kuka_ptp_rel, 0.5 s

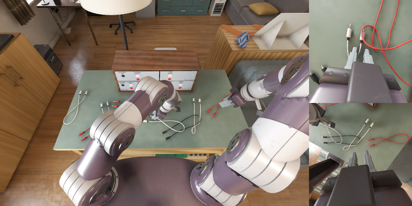R joints 37 10 18 111 34 42 -103, 413 -339 232, 28 25 -93, 64 -77 -1, 24. L joints -38 55 21 73 -32 48 143, 460 -3 18, 7 42 -90, 99 -17 0, 24. Torso joints 716. Base. Head 0 55. Camera 40 -2 783, 56 0 -83, 0 -100 0

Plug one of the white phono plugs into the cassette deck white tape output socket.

L: PTP_REL {A1 4.05, A2 -2.90, A3 2.40, A4 3.35, A5 -3.37, A6 -3.50, A7 -0.19}
